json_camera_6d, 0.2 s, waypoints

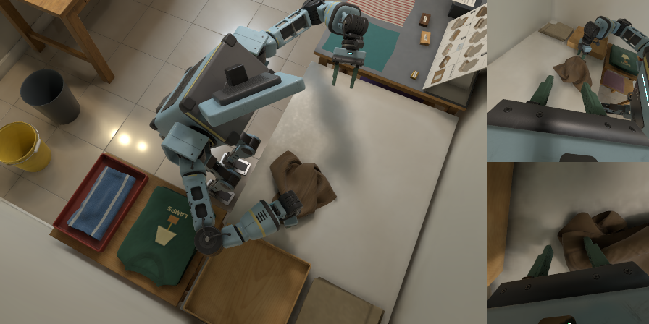R 172 223 1521, 4 38 93, -17 -91 38, 60. L 367 -289 1395, -17 97 16, -98 -19 12, 54. Base. Camera 1543, -4 -37 -93
{"right": {"position": [0.172, 0.223, 1.521], "rotation": [-0.984, 0.174, -0.029, -0.172, -0.910, 0.377], "gripper": 0.060}, "left": {"position": [0.367, -0.289, 1.395], "rotation": [-0.142, 0.133, -0.981, -0.975, -0.187, 0.116], "gripper": 0.054}, "base": [0.000, 0.000, 0.000]}

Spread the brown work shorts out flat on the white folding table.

{"right": {"position": [0.175, 0.228, 1.533], "rotation": [-0.983, 0.179, -0.031, -0.177, -0.910, 0.374], "gripper": 0.060}, "left": {"position": [0.366, -0.288, 1.395], "rotation": [-0.151, 0.143, -0.978, -0.974, -0.191, 0.123], "gripper": 0.054}, "base": [0.000, 0.000, 0.000]}
